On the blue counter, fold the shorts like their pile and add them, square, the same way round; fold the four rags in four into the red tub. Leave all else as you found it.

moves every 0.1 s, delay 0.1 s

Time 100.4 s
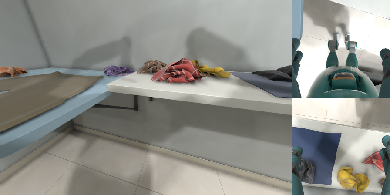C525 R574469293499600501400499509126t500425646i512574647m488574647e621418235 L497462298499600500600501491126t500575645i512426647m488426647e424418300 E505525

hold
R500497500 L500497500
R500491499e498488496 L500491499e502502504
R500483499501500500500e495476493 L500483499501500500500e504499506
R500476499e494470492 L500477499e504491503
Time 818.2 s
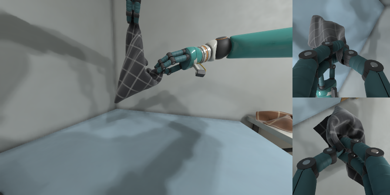C508 R511482341405531491492453412000t500495646i512506649m488500645e611476287 L487444338483592535491463592000t500502645i512496647m488494647e443405268 E495508

hold
hold
hold
hold
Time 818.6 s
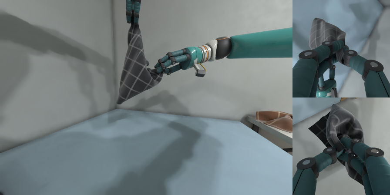C508 R511482340405531491493453412000t500495646i512506649m488500645e611476287 L487444338482592536491463592000t500502645i512496647m488494647e443405268 E495508

hold
hold
hold
hold
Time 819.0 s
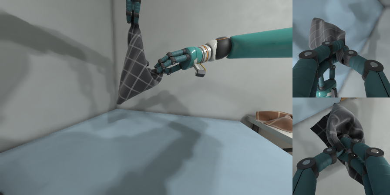C508 R511482340405531491493453412000t500495646i512506649m488500645e611476287 L487444338482592535491463592000t500502645i512496647m488494647e443405268 E495508

R500500500499500500500t500529481
R500501500498501500500t500520487i500481489m500490493e500504500
R500501500498501500500t500497497i500502496m500510500e499506500
R501501499498501500500t500479500i500518498m500521502e499506500
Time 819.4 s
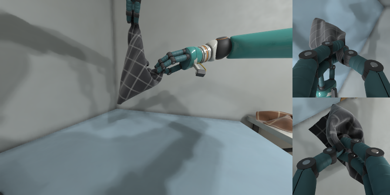C508 R511482340405531492492451413000t500495645i512507649m488501645e611476287 L487444338482592535491463592000t500502645i512496647m488494647e444405268 E495508

R501500500498501500500t500475500i500521498m500525502
R501502500497501499500t500477501i500521500m500524501
R500501500t500490500i500510500m500513500
R500501500498501500500t500498500m500505500e500504500
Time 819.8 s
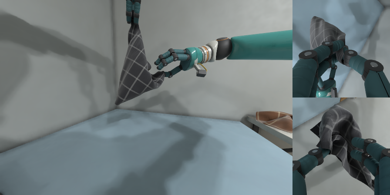C508 R512483340405531492490448415039t500471645i512527646m488526646e611478286 L487445338482592535491463592000t500502645i512496647m488494647e443405268 E495508

R501501499498501500500e499507500
R501500499498500500500e499506500
R500500500e499503500 L500499500
hold
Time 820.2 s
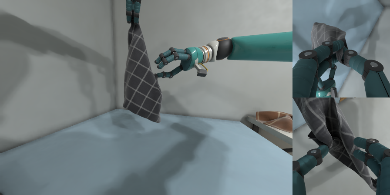C508 R512483340405531491490446417041t500470645i512528646m488528646e611480286 L488444338482592535491463592000t500502645i512496647m488494647e443405268 E495508

hold
hold
hold
hold
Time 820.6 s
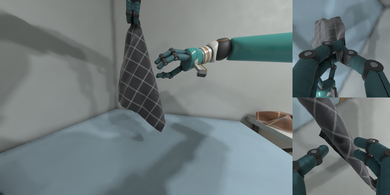C508 R512483340405531491490446417041t500470645i512528646m488528646e611480286 L487444338482592535491463592000t500502645i512496647m488494647e443405268 E495508

hold
hold
hold
hold
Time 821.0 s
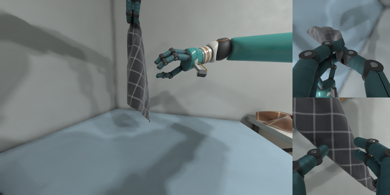C508 R512483340405531491490446417041t500470645i512528646m488528646e611480286 L487444338482592535491463592000t500502645i512496647m488494647e443405268 E495508

hold
R505501500496501500500
R510502500492503500500
R516503500488504501500
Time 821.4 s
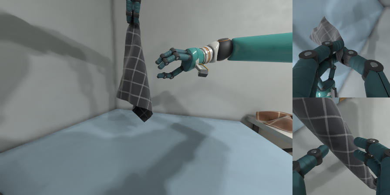C508 R513484340405531491489442419041t500470645i512528646m488528646e611480286 L487444338482592535491463592000t500502645i512496647m488494647e444405268 E495508

R520504500485504501500e507510492
R522504501483505501500e507513491
R521505500483505501500e507512491
R520504500483505501500e506510492
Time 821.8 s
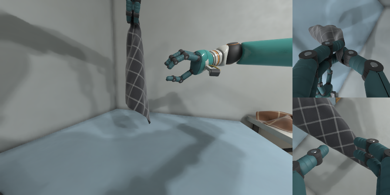C508 R522485340404527491485425435041t500470645i512528646m488528646e615484283 L487444338482592535491463592000t500502645i512496647m488494647e443405268 E495508

R517505500483505501500e504511493
R510505499483504501500e500513495
R504506498482503500500e499511497
R502506499481504500500e498511498
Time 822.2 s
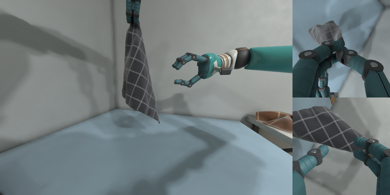C508 R528487340403523491482411459041t500470645i512528646m488528646e616489279 L487444338482592536491462592000t500502645i512496647m488494647e443405268 E495508

R502506499482504500500e499510498
R503505498482503500500
R502506497482503500500e501506497
R502506498482504500500e500508496
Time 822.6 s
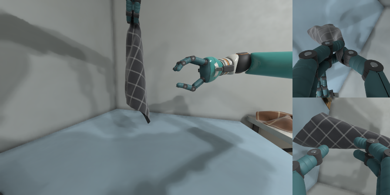C508 R529490339403521490481403487041t500470645i512528646m488528646e616492278 L487444338482592535491463592000t500502645i512496647m488494647e443405268 E495508

R502506498482504500500e501507496
R502505498482504500500e500509497
R502506498482504500500e500509496
R502505498482503500500e500506496
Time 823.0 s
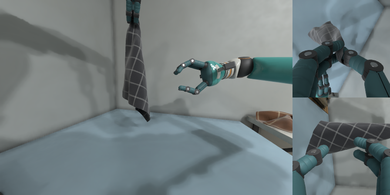C508 R530492338402518490481403515041t500470645i512528646m488528646e616496277 L487444338482592535491463592000t500502645i512496647m488494647e443405268 E495508

R503506498482503500500e499508496
R503507498482504500500e501508496
R502506498482504500500e503504495
R501505498482504500500e500507496
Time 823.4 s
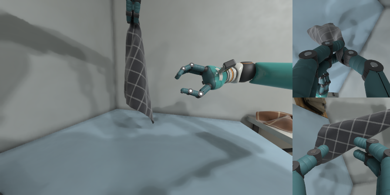C508 R531495337402515491482411543041t500470645i512528646m488528646e617499275 L487445338482592535491463592000t500502645i512496647m488494647e443405268 E495508

R500505498482503500500e499508496
R497506497482503500500
R495504498482504501500e500507496
R495504498482504501500e498510496
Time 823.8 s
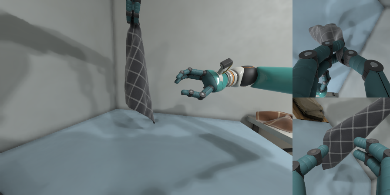C508 R531497336401513492485427567041t500470645i512528646m488528646e617502273 L487444338482592535491463592000t500502645i512496647m488494647e443405268 E495508

R495505498482504501500
R494504497482504501500
R494504497482504501500e499509496
R494504498482503501500e498510496
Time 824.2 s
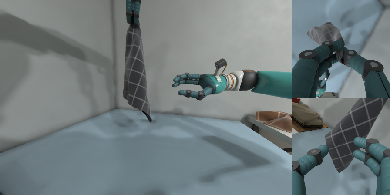C508 R528499335401509495491448585041t500470645i512528646m488528646e617504271 L487444338482592535491463592000t500502645i512496647m488494647e443405268 E495508

R494504498482503501500
R495504497482504501500
R495505497482504501500e499507494
R495504497482504501500e498508495
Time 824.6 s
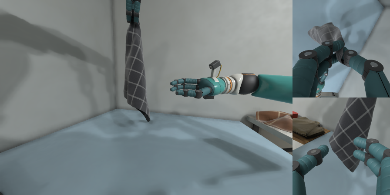C508 R526501334400507498496474596041t500470645i512528646m488528646e617507269 L487444338482592535491463592000t500502645i512496647m488494647e444405268 E495508

R495504498483504501500
R495504498486503500500
R497502499490502500500
R499501499495501500500
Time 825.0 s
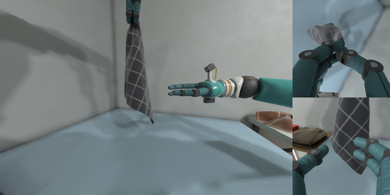C508 R524502334400506502501497600041t500470645i512528646m488528646e617509267 L487444338482592535491463592000t500502645i512496647m488494647e443405268 E495508

R499501499498500500500
hold
hold
hold
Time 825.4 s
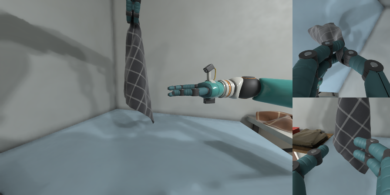C508 R523503334400506502502501600041t500470645i512528646m488528646e618509267 L487444338482592535491463592000t500502645i512496647m488494647e443405268 E495508

hold
hold
hold
hold
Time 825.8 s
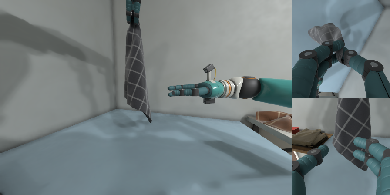C508 R523503334400506502502501600041t500470645i512528646m488528646e618509267 L487444338482592535491463592000t500502645i512496647m488494647e443405268 E495508

hold
hold
hold
L500500500500503501500
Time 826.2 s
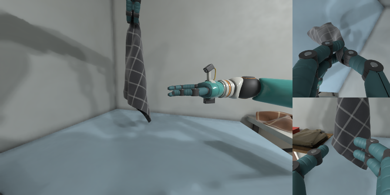C508 R523503334400506502502500600041t500470645i512528646m488528646e618509267 L487444338482592535491463592000t500502645i512496647m488494647e443405268 E495508

L500500501499507502500
L500500501498511503500
L499500502497513505500
L499500502497514505500
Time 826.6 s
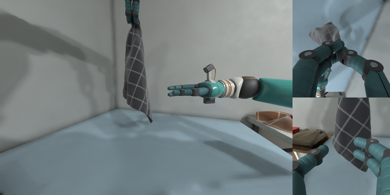C508 R523503334400506502502500600041t500470645i512528646m488528646e618509267 L487444338483592536504465593000t500502645i512497647m488494647e443406268 E495508

L500501502497515505500
L499500501497515505500
L499500501497515506500
L499500502497514506500
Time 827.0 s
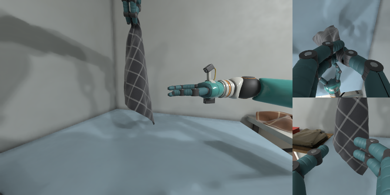C508 R523503334400506502502501600041t500470645i512528646m488528646e618509267 L487444339484592535528471591000t500502645i512497647m488494647e442407270 E495508

L500500502497514505500
L500500502497515505500
L499500502497515505500
L500500501497514505500
